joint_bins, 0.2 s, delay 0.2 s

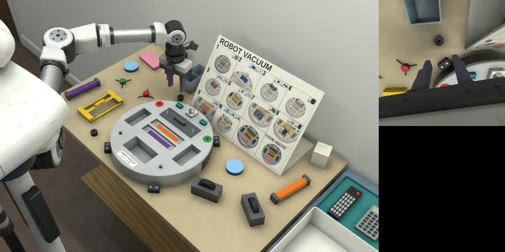R joints -44 99 97 84 80 84 -42, 820 22 886, 0 0 -100, 5 -100 0, 41. Torso joints 605. Base. Camera -98 -742 1906, 55 42 -72, 61 -79 0

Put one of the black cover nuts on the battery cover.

132 124 133 122 131 124 116 105 128 128 128 128
